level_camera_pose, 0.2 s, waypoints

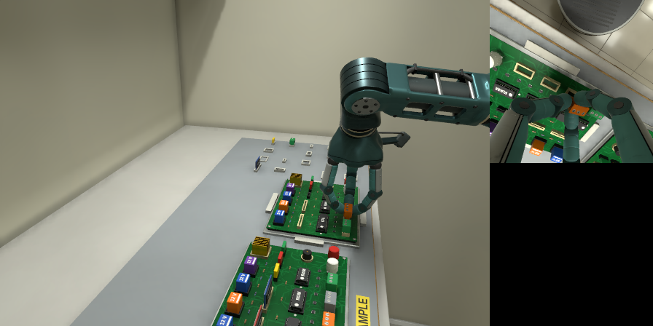R 190 332 595, 0 100 0, -27 0 -96, 8, tips 0 -8 150, 11 6 152, -13 8 151. Base. Camera 388, 0 38 92, 100 0 0
R548583399500600500473500404008t500500500i500500500m500500500 B500500500

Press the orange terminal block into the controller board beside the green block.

R548583399500600500473500404000t500501499i475495485m524494486
